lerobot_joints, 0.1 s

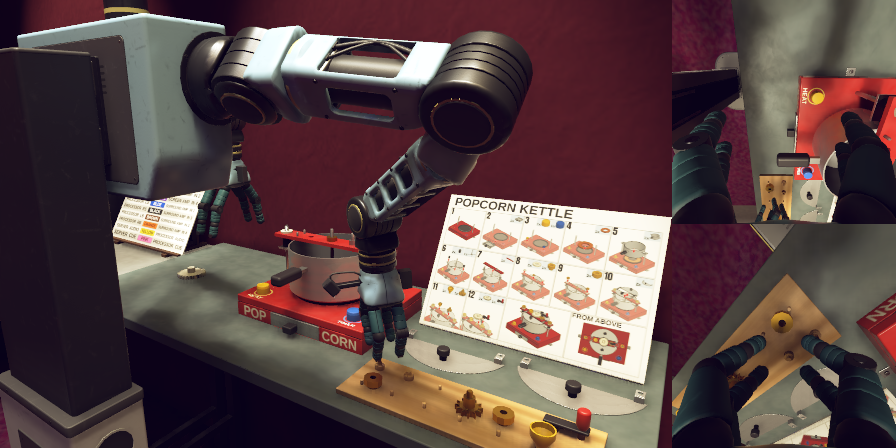R joints 51 89 -101 136 43 -60 17, 249 -323 907, 5 -6 -100, 71 71 -1, 34, tips 19 -25 131, 19 25 131, -19 25 131, -19 -25 131. L joints 81 35 -95 134 -102 88 100, 286 65 1052, 0 0 -100, 100 0 0, 112, tips 19 66 131, 19 -66 131, -19 -66 131, -19 66 131. Torso joints 840. Base. Camera -400 -687 1301, 79 56 -25, 57 -82 -1
{"right_j1.pos": 51.0, "right_j2.pos": 89.4, "right_j3.pos": -101.5, "right_j4.pos": 136.2, "right_j5.pos": 43.3, "right_j6.pos": -59.7, "right_j7.pos": 16.8, "right_grip.pos": 31, "right_thumb_x.pos": 18.7, "right_thumb_y.pos": -25.5, "right_thumb_z.pos": 131.2, "right_index_x.pos": 18.6, "right_index_y.pos": 25.2, "right_index_z.pos": 131.3, "right_middle_x.pos": -18.6, "right_middle_y.pos": 25.3, "right_middle_z.pos": 131.3, "right_ring_x.pos": -18.6, "right_ring_y.pos": -25.3, "right_ring_z.pos": 131.3, "left_j1.pos": 81.3, "left_j2.pos": 34.9, "left_j3.pos": -94.9, "left_j4.pos": 134.2, "left_j5.pos": -102.2, "left_j6.pos": 88.0, "left_j7.pos": 99.7, "left_grip.pos": 100, "left_thumb_x.pos": 18.6, "left_thumb_y.pos": 65.7, "left_thumb_z.pos": 131.4, "left_index_x.pos": 18.6, "left_index_y.pos": -66.2, "left_index_z.pos": 130.8, "left_middle_x.pos": -18.6, "left_middle_y.pos": -66.4, "left_middle_z.pos": 131.3, "left_ring_x.pos": -18.6, "left_ring_y.pos": 66.1, "left_ring_z.pos": 131.2, "t1.pos": 839.6, "forward.pos": 0.0, "left.pos": 0.0, "turn_left.pos": 0.0}

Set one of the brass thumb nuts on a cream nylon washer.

{"right_j1.pos": 50.4, "right_j2.pos": 90.0, "right_j3.pos": -101.9, "right_j4.pos": 136.0, "right_j5.pos": 42.6, "right_j6.pos": -58.9, "right_j7.pos": 17.4, "right_grip.pos": 31, "right_thumb_x.pos": 18.7, "right_thumb_y.pos": -25.9, "right_thumb_z.pos": 131.6, "right_index_x.pos": 18.6, "right_index_y.pos": 25.5, "right_index_z.pos": 131.4, "right_middle_x.pos": -18.6, "right_middle_y.pos": 25.4, "right_middle_z.pos": 131.5, "right_ring_x.pos": -18.6, "right_ring_y.pos": -25.4, "right_ring_z.pos": 131.5, "left_j1.pos": 81.4, "left_j2.pos": 34.8, "left_j3.pos": -94.9, "left_j4.pos": 134.2, "left_j5.pos": -102.2, "left_j6.pos": 88.1, "left_j7.pos": 99.7, "left_grip.pos": 100, "left_thumb_x.pos": 18.6, "left_thumb_y.pos": 65.3, "left_thumb_z.pos": 131.7, "left_index_x.pos": 18.6, "left_index_y.pos": -65.8, "left_index_z.pos": 131.0, "left_middle_x.pos": -18.6, "left_middle_y.pos": -66.4, "left_middle_z.pos": 131.4, "left_ring_x.pos": -18.6, "left_ring_y.pos": 65.9, "left_ring_z.pos": 131.4, "t1.pos": 839.6, "forward.pos": 0.0, "left.pos": 0.0, "turn_left.pos": 0.0}
